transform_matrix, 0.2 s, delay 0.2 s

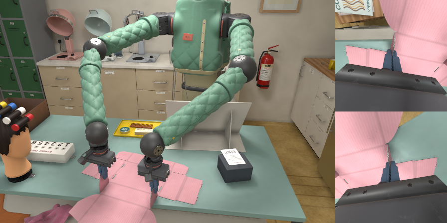R 989 -197 942, 1 0 -100, -5 -100 0, 2. L 999 32 944, 0 0 -100, -5 -100 0, 2. Base. Camera 1653 297 1638, -85 -27 -45, -30 95 0
right matrix: 0.999 -0.053 0.006 0.989 -0.053 -0.999 0.003 -0.197 0.005 -0.003 -1.000 0.942; gripper: 0.002
left matrix: 0.999 -0.054 -0.005 0.999 -0.054 -0.999 0.003 0.032 -0.005 -0.003 -1.000 0.944; gripper: 0.002
base: 0.000 0.000 0.000

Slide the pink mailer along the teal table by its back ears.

right matrix: 0.995 -0.096 0.004 0.987 -0.096 -0.995 0.005 -0.207 0.004 -0.005 -1.000 0.942; gripper: 0.000
left matrix: 0.995 -0.097 0.002 1.008 -0.097 -0.995 0.002 0.022 0.002 -0.002 -1.000 0.944; gripper: 0.000
base: 0.000 0.000 0.001
